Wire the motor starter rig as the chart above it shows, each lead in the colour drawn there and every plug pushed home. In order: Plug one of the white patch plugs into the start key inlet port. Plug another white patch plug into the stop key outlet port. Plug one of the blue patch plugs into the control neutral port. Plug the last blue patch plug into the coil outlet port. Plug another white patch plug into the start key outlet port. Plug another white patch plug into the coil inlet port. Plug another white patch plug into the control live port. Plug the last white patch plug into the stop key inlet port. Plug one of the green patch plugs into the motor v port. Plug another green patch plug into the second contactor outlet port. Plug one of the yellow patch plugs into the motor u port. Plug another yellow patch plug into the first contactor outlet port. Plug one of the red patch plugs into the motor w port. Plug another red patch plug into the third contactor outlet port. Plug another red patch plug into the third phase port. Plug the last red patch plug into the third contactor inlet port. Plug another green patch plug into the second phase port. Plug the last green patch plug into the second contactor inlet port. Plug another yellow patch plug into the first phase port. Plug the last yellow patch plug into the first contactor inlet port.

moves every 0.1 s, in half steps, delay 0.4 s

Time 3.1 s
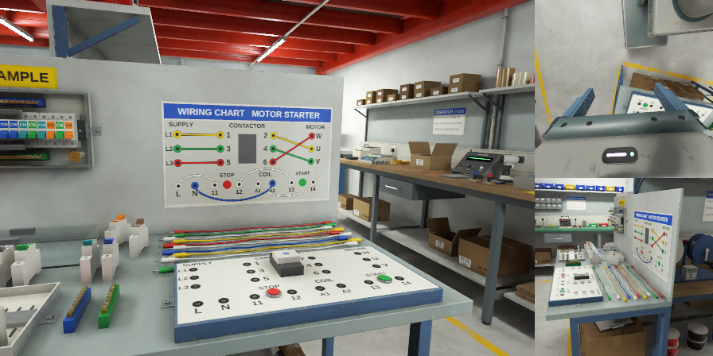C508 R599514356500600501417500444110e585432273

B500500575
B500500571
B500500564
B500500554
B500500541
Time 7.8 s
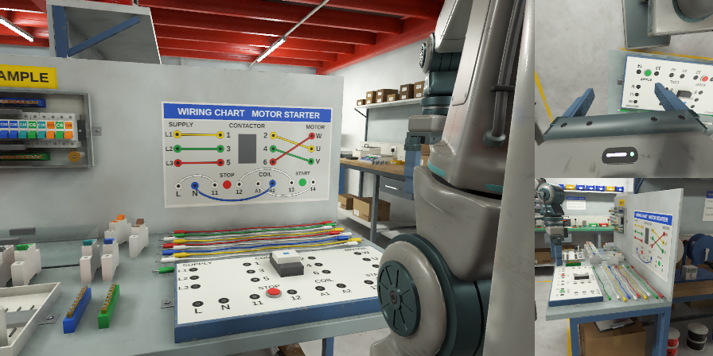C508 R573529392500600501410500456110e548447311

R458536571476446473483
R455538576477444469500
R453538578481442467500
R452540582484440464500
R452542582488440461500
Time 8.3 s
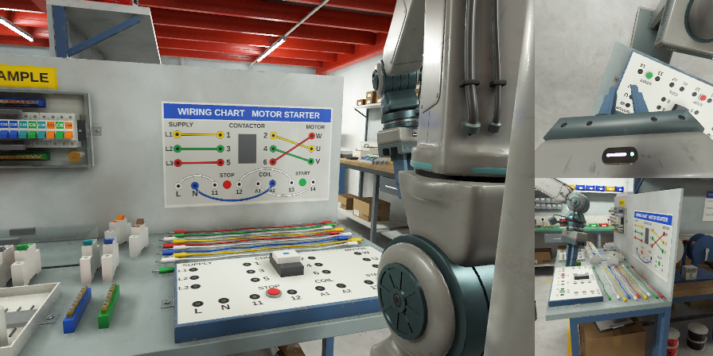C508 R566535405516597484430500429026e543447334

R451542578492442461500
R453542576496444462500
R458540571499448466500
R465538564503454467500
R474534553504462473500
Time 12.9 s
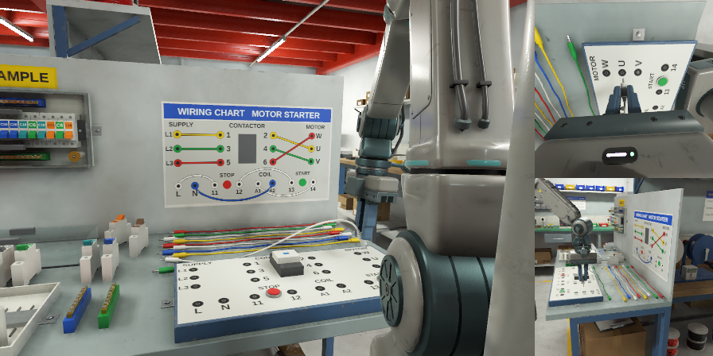C508 R548557409486599494534500406011e544449343

R493508453489500522500
R497512478
R499512494498500502500
R500508500
hold
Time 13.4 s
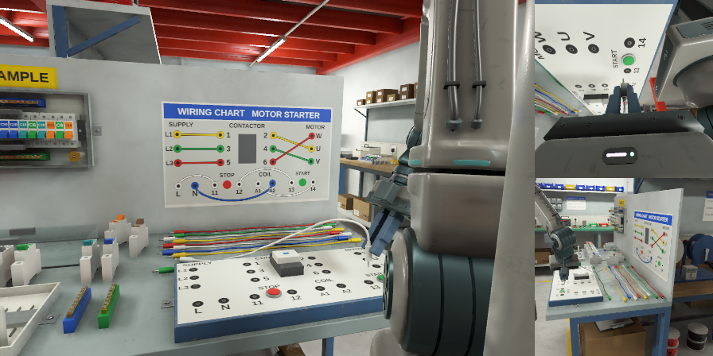C508 R545557388448583481535500406011e549449341

hold
hold
R502502500
R502506500
R502510502
R504510501
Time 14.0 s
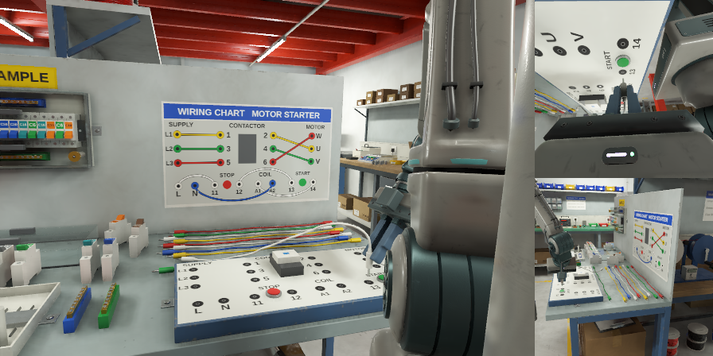C508 R545559387447582480535500406011e550449343

R504510501
R502510500
R496510499
R494508499
R496506499
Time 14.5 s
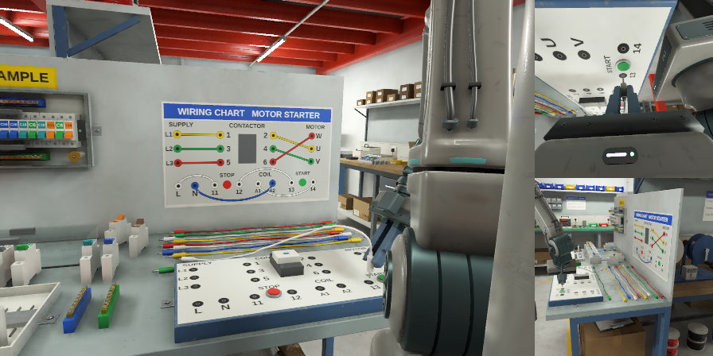C508 R545561387447582480535500406011e551450345

R500506500
R500510500
R500510500
R500512500
R500514500
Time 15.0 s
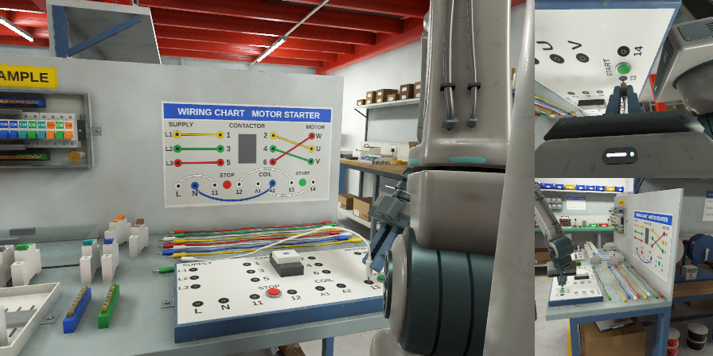C508 R545564387447582480535500406011e551450346

R500514500
R500518500
R500520500
R500516500
R500514500502500498500
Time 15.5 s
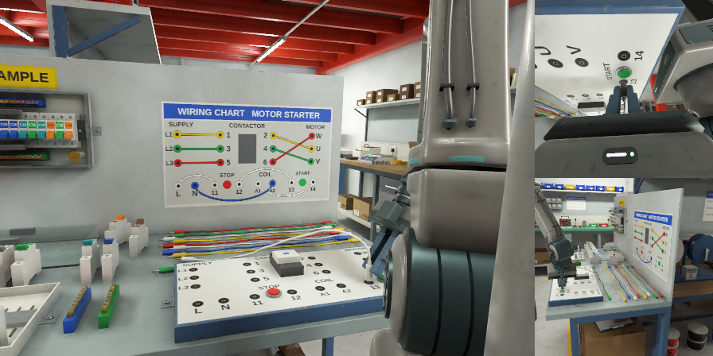C508 R545565387446582480535500406011e552451348

R500512500
R500508500
R498504500
R498502500
hold
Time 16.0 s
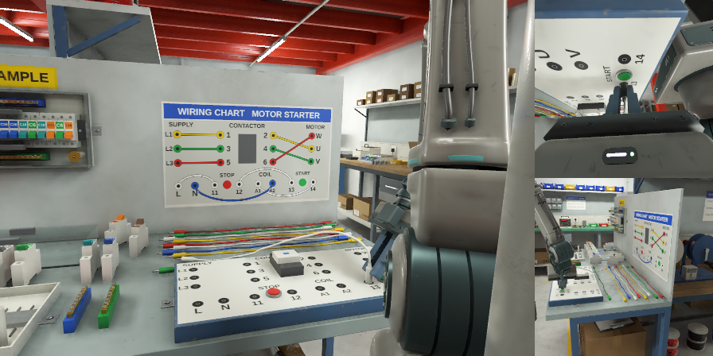C508 R545567387445581480535501406011e553451350

hold
R500502500500500500510
hold
hold
hold
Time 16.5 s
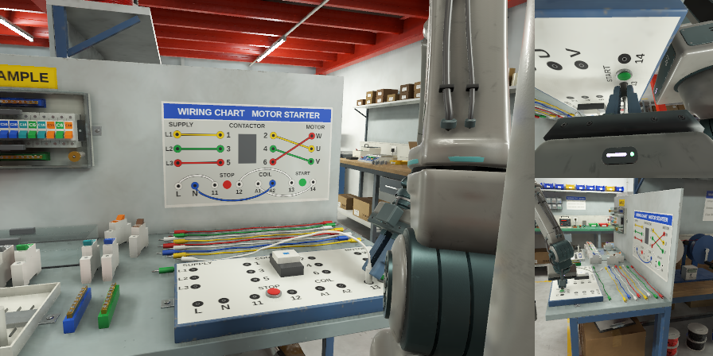C508 R545567387446582480535500406011e552451349

R502496502
R509486503
R517474505
R524466508
R521468517500504498500
R513476528503512491500
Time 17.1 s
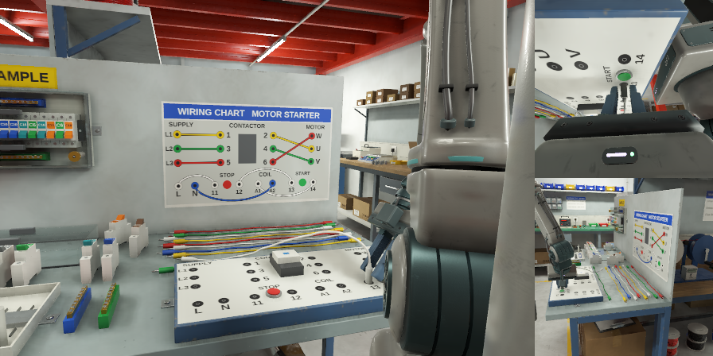C508 R545567387446582480535500406021e552451349

R502488538504520487500
R493498548503528483500
R486504555503536479500
R478508556504540473500
R472512555502544471500
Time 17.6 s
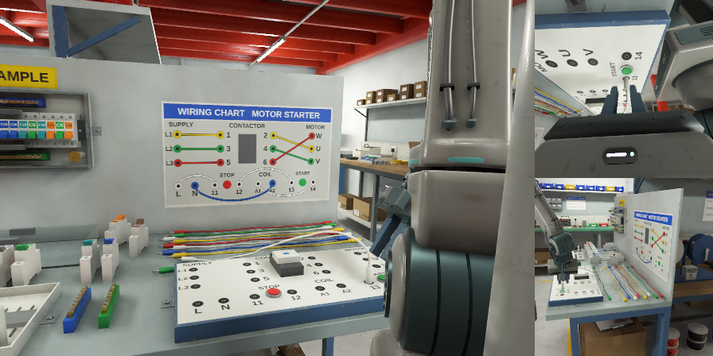C508 R550559391447583483532500405021e551450345

R468512554499550470500
R465510550497554470500
R460506541495558470500
R455502533491562471500
R454498527488564474500
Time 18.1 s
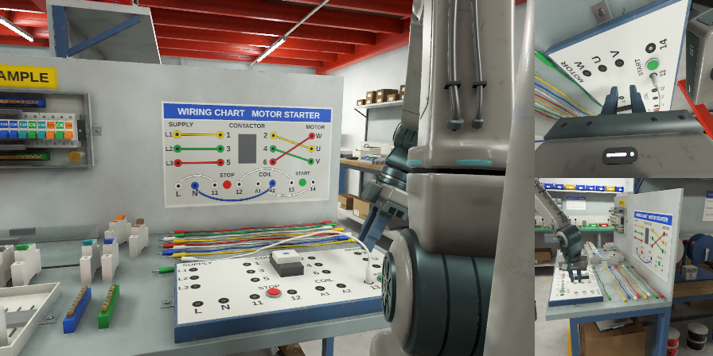C508 R545560405463593500499499400021e547449342

R449496522484566476500
R446494517482570478500
R441494511479574481500
R438492508475578482500
R436492508471580484500
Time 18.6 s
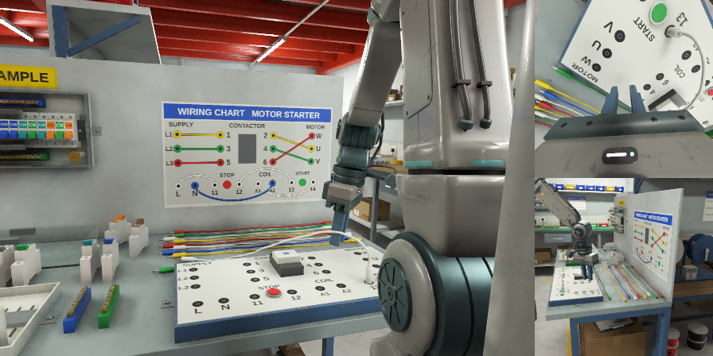C508 R534561415490599506448500414021e541449343

R434492506468582489500
R432492503467584495500
R431492501467586499500
R429492501468586505500
R429492501469586511500
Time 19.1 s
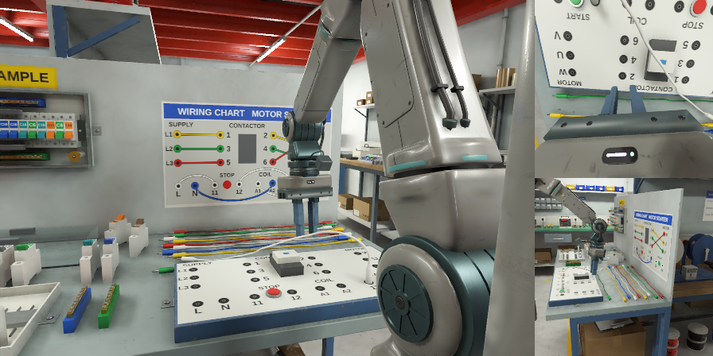C508 R518559418506599485406500466021e531453356

R431494501470584515500
R433494500473584518500
R435496500477582522500
R439496501482578525500
R441498501488574526500
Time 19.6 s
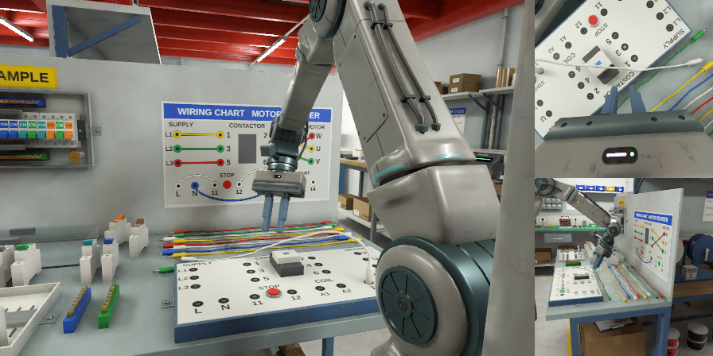C508 R499557419482590460409500542021e526460368

R443500501492570526500
R449500498493564523500
R455502499497558521500
R461506498499550518500
R465510499500540514500
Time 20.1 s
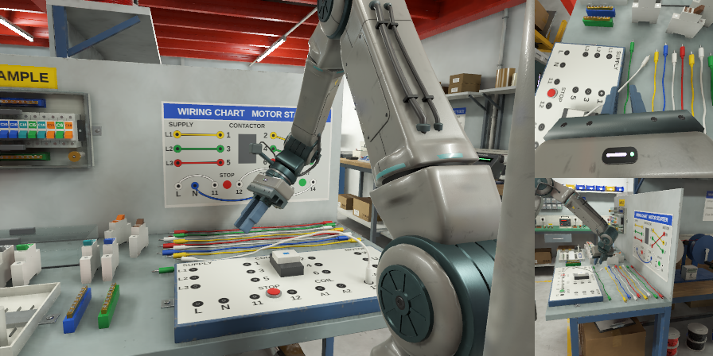C508 R482556419438573472459500591021e529459367

R474514500501526508500
R480516501e484504502
R488512500
R494506501
hold
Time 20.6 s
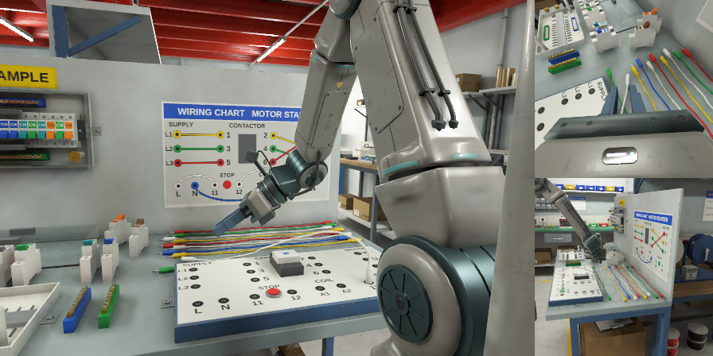C508 R470557419419559506507501600021e530456361

hold
hold
R486512504
R471524509
R459534510
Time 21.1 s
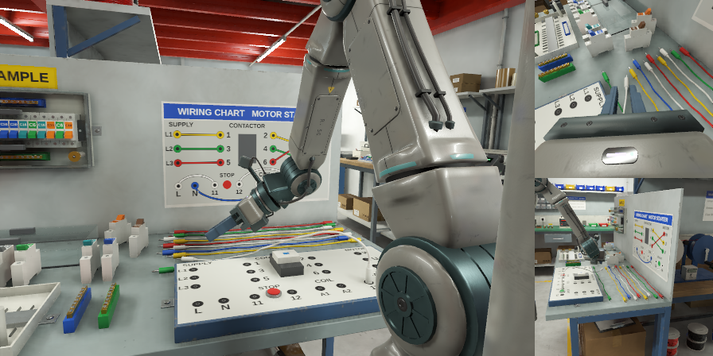C508 R467560419419558510512500599021e528456361

R459538510
R461540508
R464540506500502502500
R478532503
R490524502
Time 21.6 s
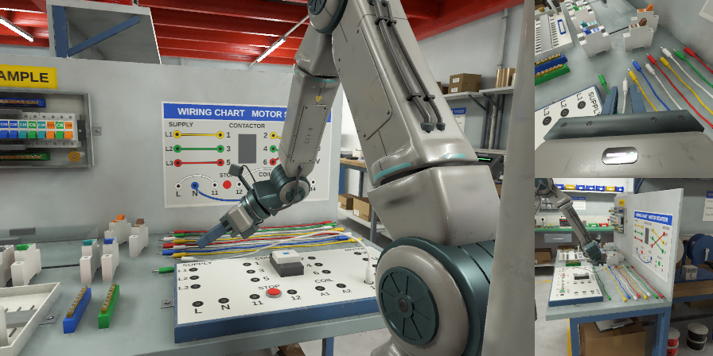C508 R461565421419558510512500599021e525459366

R498516500
R500510500
hold
hold
hold
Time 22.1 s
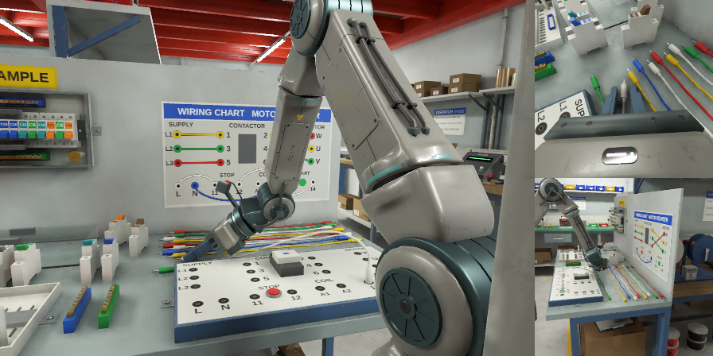C508 R455574422418557510513500599021e519465373

R500504500500500498479
hold
hold
hold
R499498496
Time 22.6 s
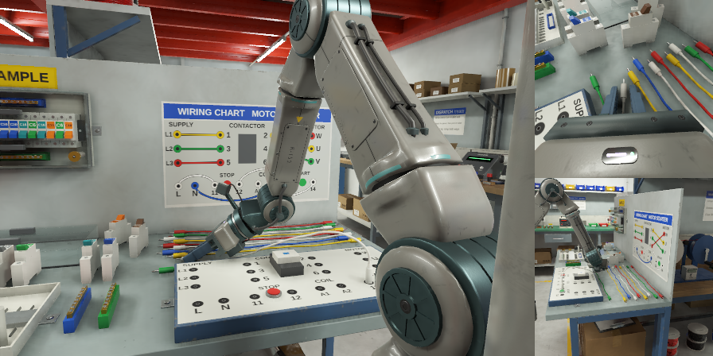C508 R455574422418556511513500599017e519466374

R500488498498500500500
R500478498497498494500
R501472496497494482500
R501472492497490468500
R502472488498486458500
R506474485499486452500
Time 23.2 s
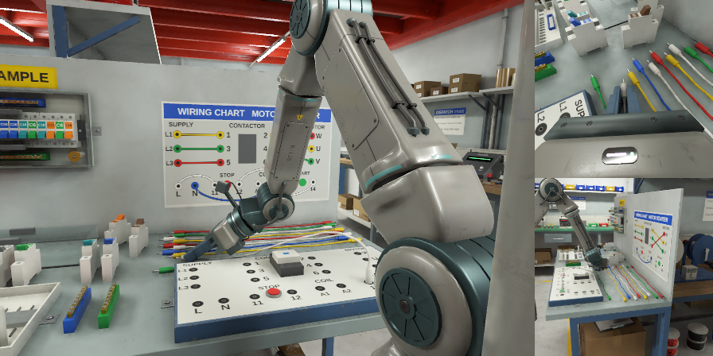C508 R455572422419557510513500599010e519465373

R509474480498486450500
R512478476500488447500
R516480473501490443500
R519480469502490437500
R525480464502490433500
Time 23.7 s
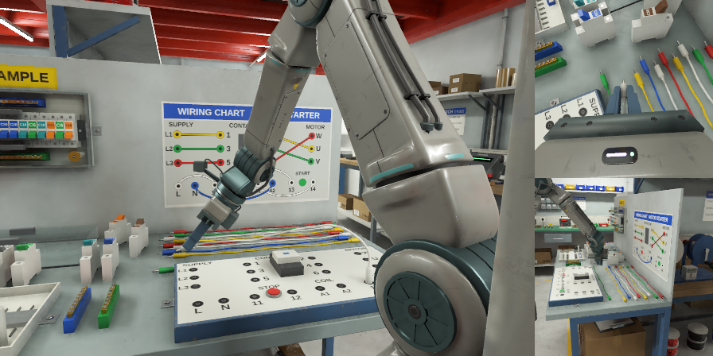C508 R455565418442581501502500600010e518459361

R532482459503492431500
R540484455503494431500
R549484452504496433500
R559486448504496437500
R572488444506496446500
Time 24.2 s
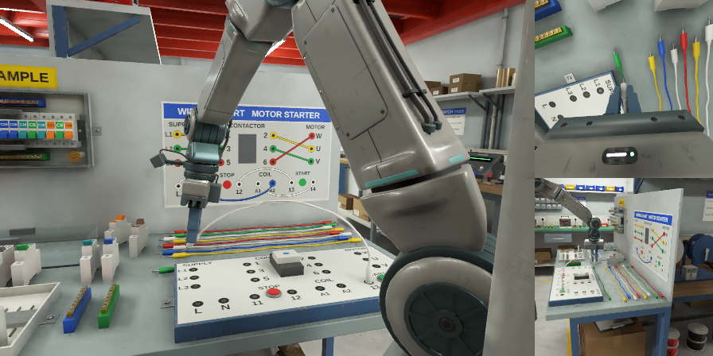C508 R460560410492600499493500600010e508457348

R586490440503498457500
R598490438501498469500
R604494437501498478500
R602498440500500486500
R594502443
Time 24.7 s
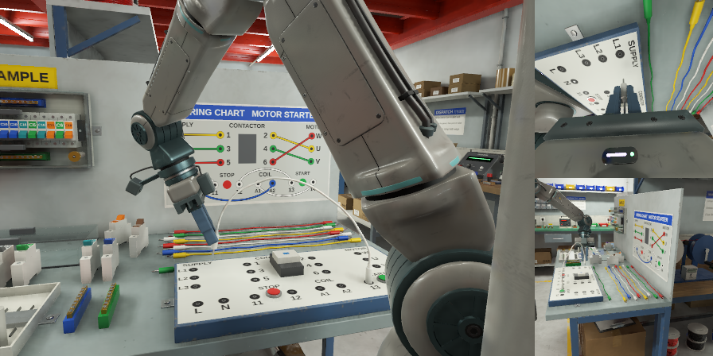C508 R475556397544590506489499599010e499459339

R583510449
R570516457
R546518471
R520520487
R504514497
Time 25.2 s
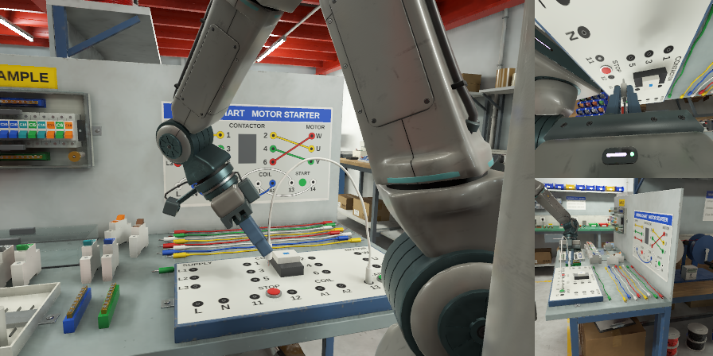C508 R500555382556583507489499599010e513451331

hold
R500502500
hold
hold
hold
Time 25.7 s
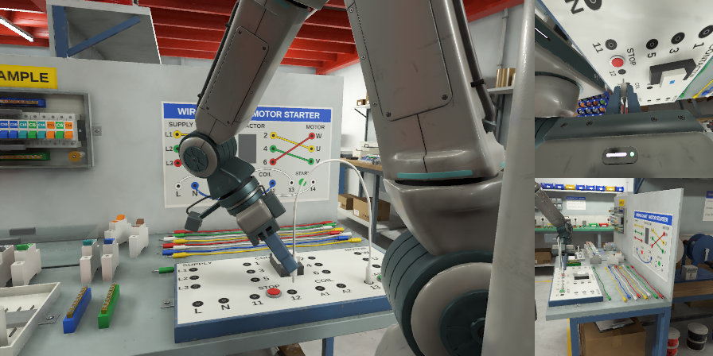C508 R508560377556582506489500599010e520450330

hold
R500502498
R498506498
R496510499
R496510499
R498510498
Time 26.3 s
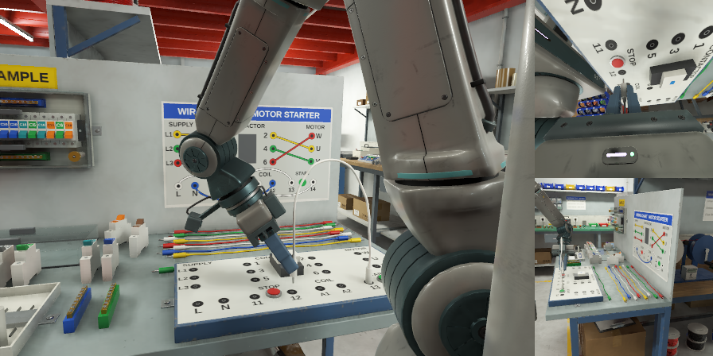C508 R508560377556582506489500599010e519450330

R500510498
R504510499
R504508501
R502506502
R500506500
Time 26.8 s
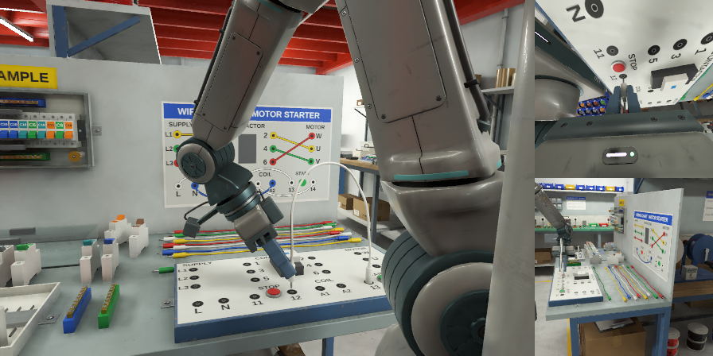C508 R508562377556582506489500599010e517450330

R500510498
R502512498
R502512498498500500500
R502512498
R502514498
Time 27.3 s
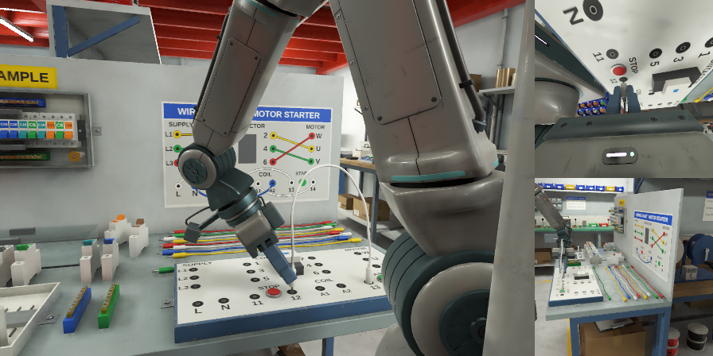C508 R508564377556582506489500599010e515451330

R502516498
R502518498
R502514498
hold
R502510498
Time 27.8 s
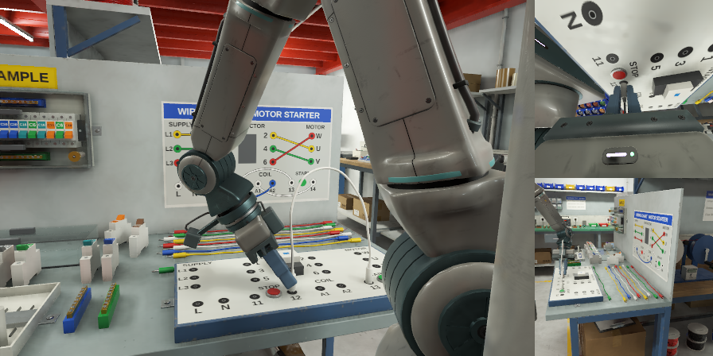C508 R508566377556582507489500599010e513451331

R502506498
R502502498
hold
hold
R500500500500500500500
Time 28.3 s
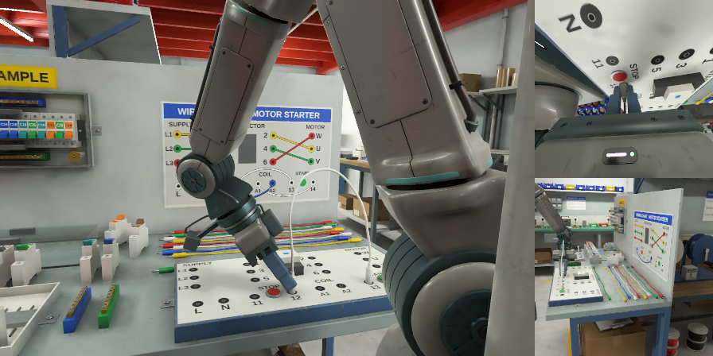C508 R508567377557582507489500599010e512452331

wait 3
R500500500500500500510
R500500500500500500507
hold
hold
R500498500
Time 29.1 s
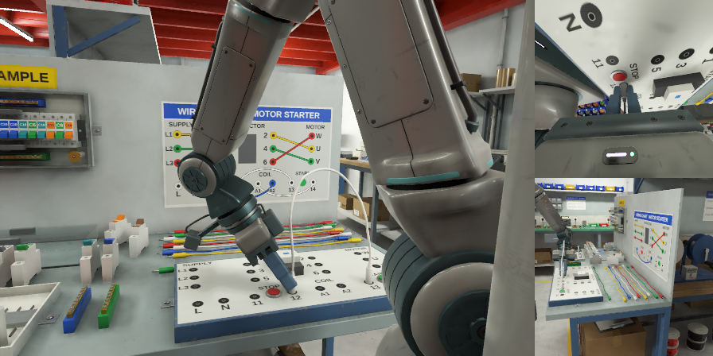C508 R508567377556582507489500599010e513452331

R496492499
R488482498
R479472497
R472464500498498502500
R460466514498498512500
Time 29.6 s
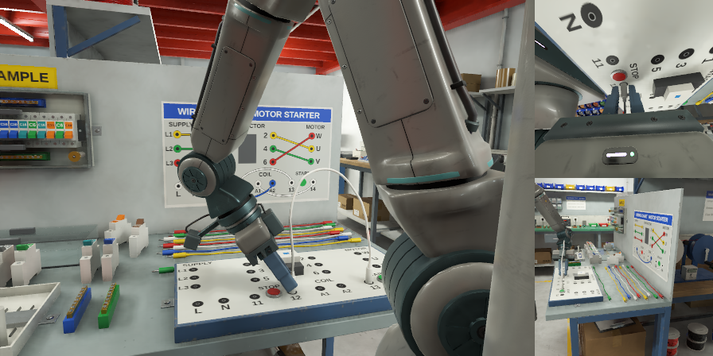C508 R508567377556582506489500599017e513452331

R448474532496498527500
R439482550494496539500
R433488563493494548500
R428494572492494556500
R423498579489494560500
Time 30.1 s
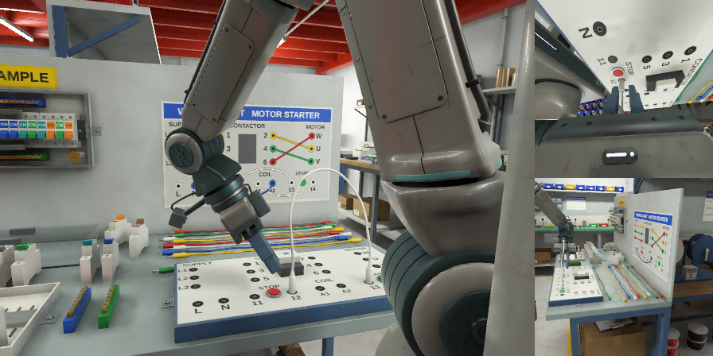C508 R500559378551586506488500599017e517450330

R422502583490494564500
R420506587490494564500
R422508587488496565500
R424510587486496565500
R426514584486494565500
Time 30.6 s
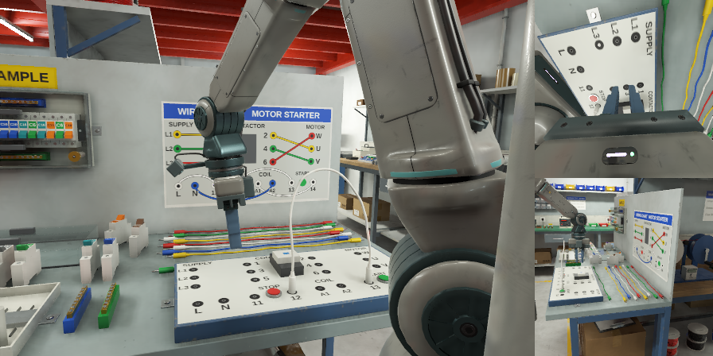C508 R481556396506600500482501598017e520450335

R430514582487494563500
R433518575487496559500e482560606
R439518566486496555500
R448520555489496546500
R460520541490498538500
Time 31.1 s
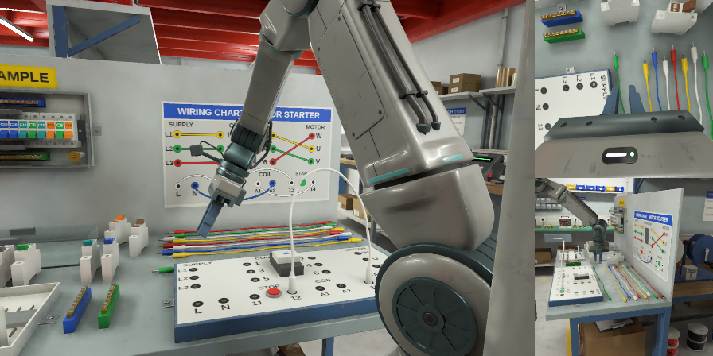C508 R461558419451586488476500597017e514457355

R471522519493500521500
R482522503497500509500
R491512497
hold
hold
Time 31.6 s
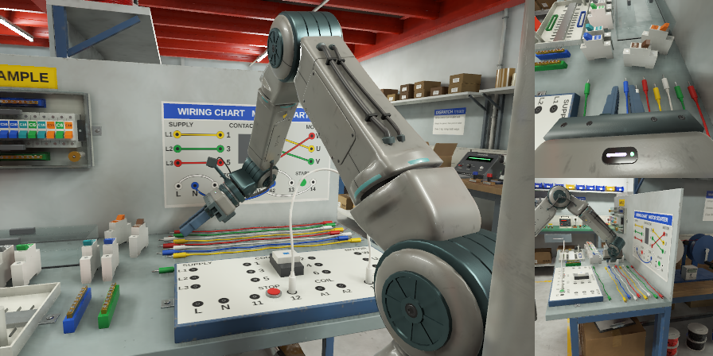C508 R448563434422558478473500596017e511473379

hold
R491510495
R482520491500500498500
R478530489
R481532493
R487530496
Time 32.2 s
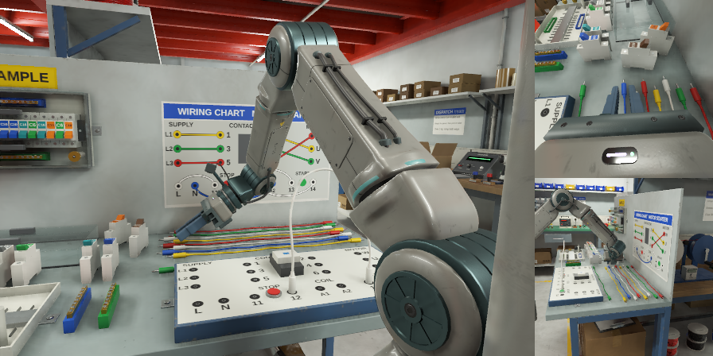C508 R446565434421557478473499596017e510476382

R491524497
R498514498
R500508500
R500504500
hold
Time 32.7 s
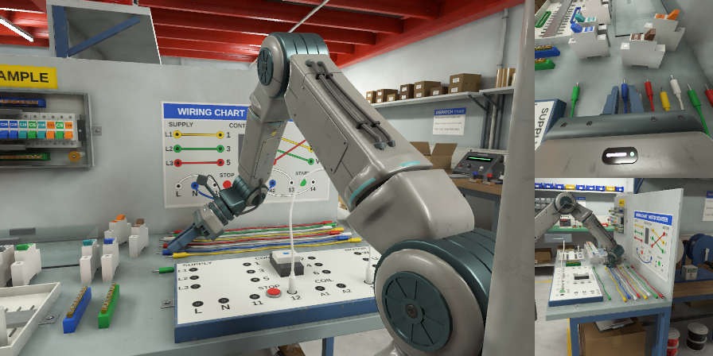C508 R441573432421557478473500596017e507479384

hold
R500504500498500498483
hold
hold
hold
R500498498
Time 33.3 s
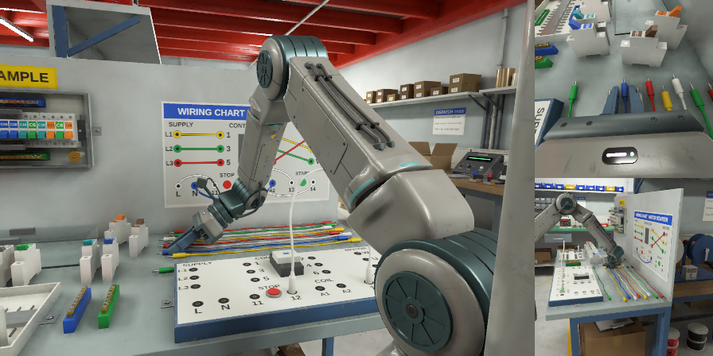C508 R441574432421557478472499596017e507480385

R500488498500500500500
R504478489501500496500
R515472477506500485500
R522470462508498474500
R529470449509498466500
R535470438512500458500
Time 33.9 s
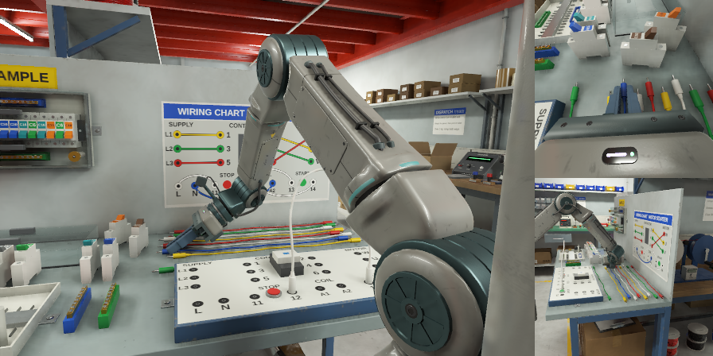C508 R441572431421558477473500596010e507479384

R542470431515500451500
R545470424514498447500
R548474420513498443500
R550478417517500441500
R552480415517500439500
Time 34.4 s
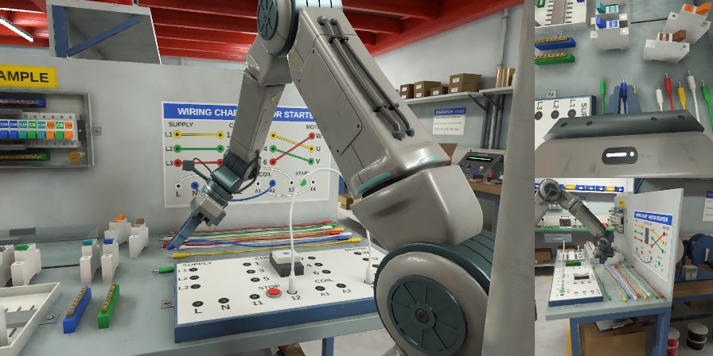C508 R448565419441579483473500596010e508466367

R554482415517500439500
R554486417517498439500
R552490419517498441500
R551494423515500443500
R548496430516500447500
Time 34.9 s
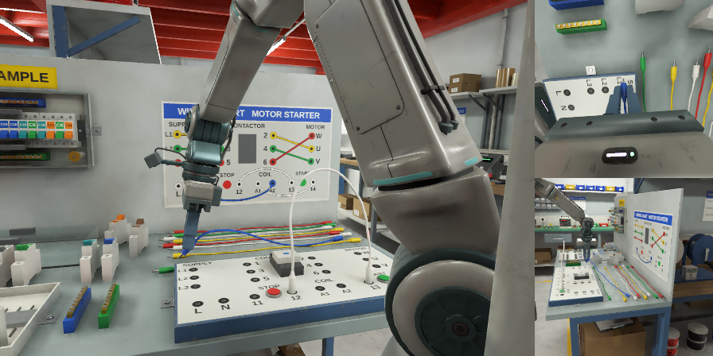C508 R461559397488599496473501596010e511454341

R545498436515500451500
R538502446512500458500
R530506457509502466500e463512473
R520510471505502477500
R510516484
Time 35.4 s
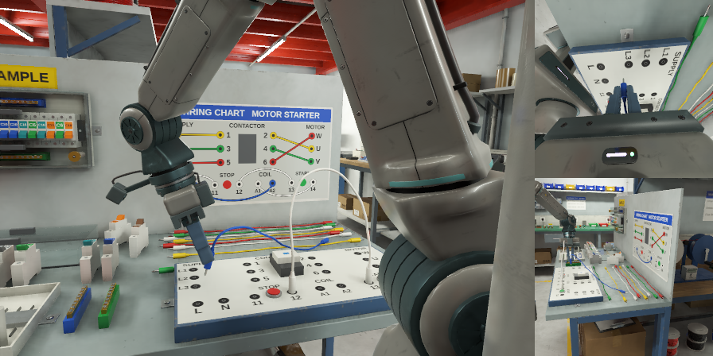C508 R475557377536592511472499596010e510452328

R504514497
R500508502
R500502500
hold
hold
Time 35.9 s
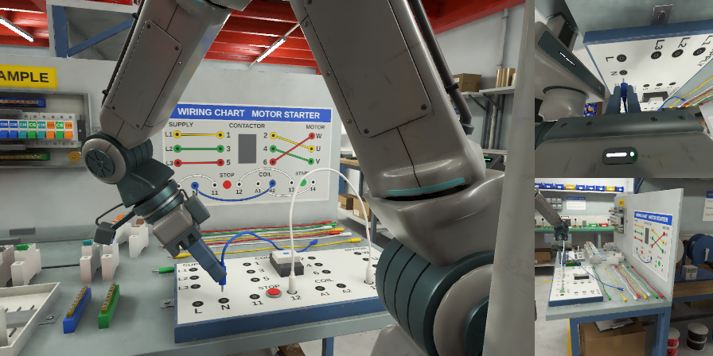C508 R480560369556582515473500596010e503455322

R500502500
R498506500
R498510500502500500500
R498512500
R502510502
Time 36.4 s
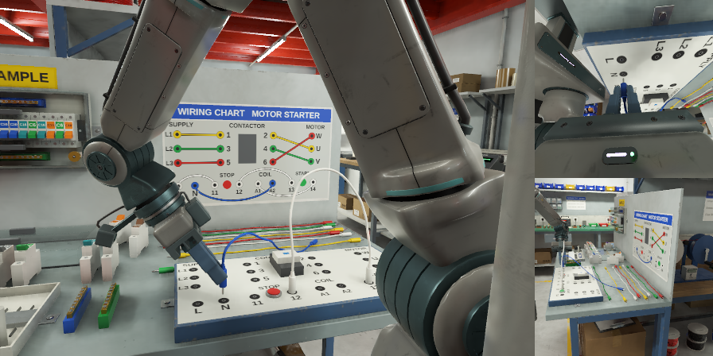C508 R480560369555582515473500596010e502455322

R506508501
R506506501
R502506500
R500508500
R500510500
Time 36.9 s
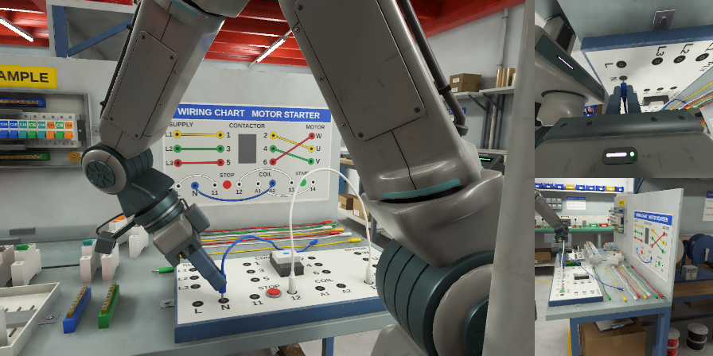C508 R480563369555582516473500596010e500456322

R500512500
R500516500
R500516500
R500518500
R502520500
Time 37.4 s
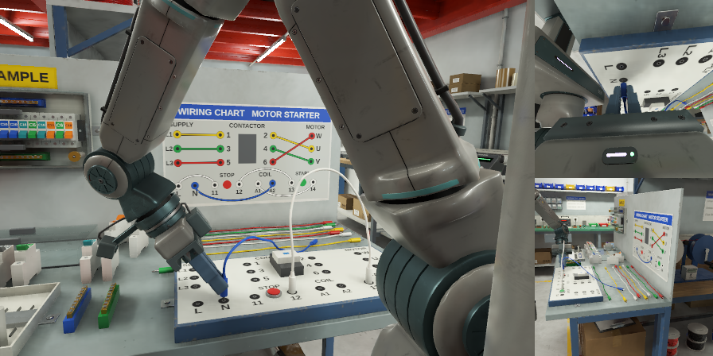C508 R480564369556581516473500596010e499457322

R502520500
hold
R502512500
R502508500
R502504500
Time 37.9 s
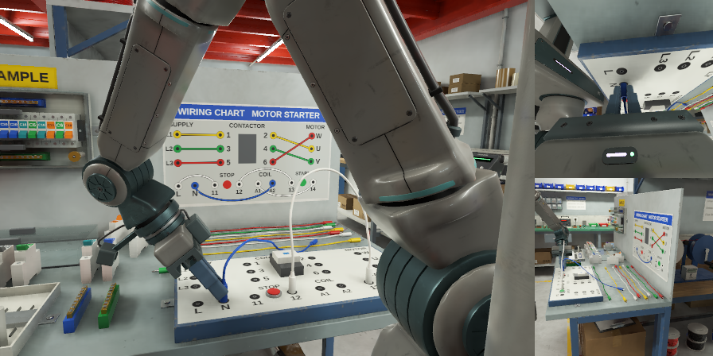C508 R480567369556581516473499596010e497458322

R502502500
hold
hold
R500502500498500500511
hold
hold
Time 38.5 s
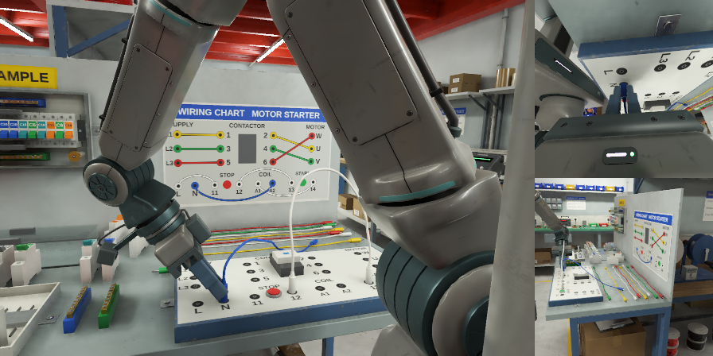C508 R480567369556581516473500596010e498458322

hold
R500496498
R493488497
R485478496
R477468495
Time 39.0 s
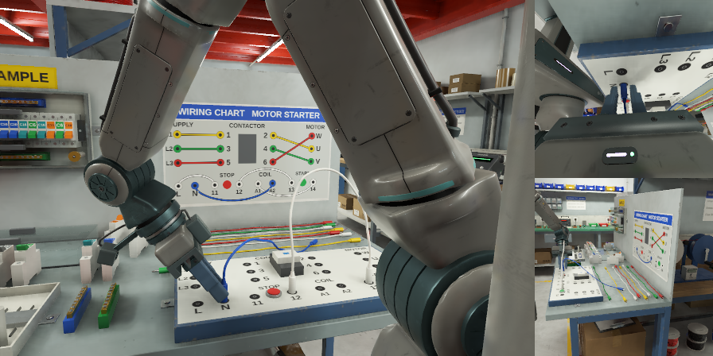C508 R480567369556582515473500596021e497458322

R473464498500496502500
R475468508499486508500
R481476521494474515500
R487482532491464520500
R490488540487456522500
